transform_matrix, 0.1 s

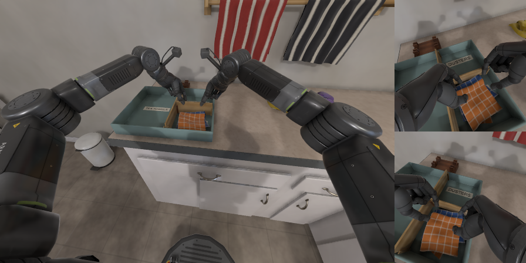R 615 62 118, -18 48 -86, 98 0 -21, 19, tips 15 23 124, 15 71 125, 7 44 74, -10 40 66, -22 39 59. L 615 149 119, -18 -45 -88, -98 -1 21, 19, tips 15 -23 124, 15 -70 125, 6 -44 74, -10 -40 66, -22 -39 59. Base. Head 8 42. Camera 93 13 433, 71 10 -69, 14 -99 0
right matrix: 0.097 0.978 -0.183 0.615 0.877 0.003 0.481 0.062 0.471 -0.207 -0.858 0.118; gripper: 0.019; thumb: 0.015 0.023 0.124; index: 0.015 0.071 0.125; middle: 0.007 0.044 0.074; ring: -0.010 0.040 0.066; little: -0.022 0.039 0.059
left matrix: 0.099 -0.978 -0.184 0.615 -0.895 -0.007 -0.446 0.149 0.435 0.208 -0.876 0.119; gripper: 0.019; thumb: 0.015 -0.023 0.124; index: 0.015 -0.070 0.125; middle: 0.006 -0.044 0.074; ring: -0.010 -0.040 0.066; little: -0.022 -0.039 0.059
base: 0.000 0.000 0.000
head: 0.139 0.732

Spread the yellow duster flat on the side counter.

right matrix: 0.083 0.984 -0.158 0.615 0.875 0.004 0.483 0.062 0.476 -0.178 -0.861 0.135; thumb: 0.015 0.024 0.124; index: 0.015 0.070 0.125; little: -0.021 0.039 0.059
left matrix: 0.086 -0.984 -0.158 0.615 -0.897 -0.007 -0.442 0.149 0.434 0.180 -0.883 0.134; thumb: 0.015 -0.024 0.124; ring: -0.010 -0.040 0.065; little: -0.021 -0.039 0.060
